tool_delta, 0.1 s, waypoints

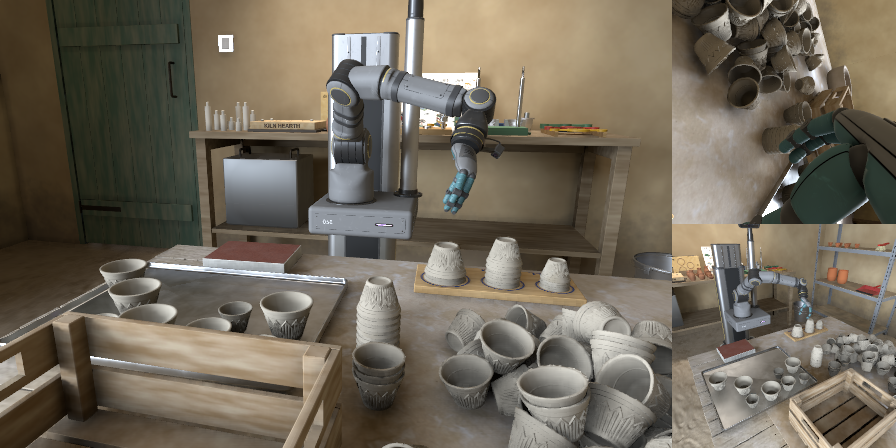R 222 185 881, -39 92 5, -9 2 -100, 65, tips 13 0 105, 18 78 105, 3 78 105. Base. Camera 379, 0 25 97, 100 0 0

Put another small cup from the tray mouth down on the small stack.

R386541521510551558501t500499500i500500500m500500500 B500499500
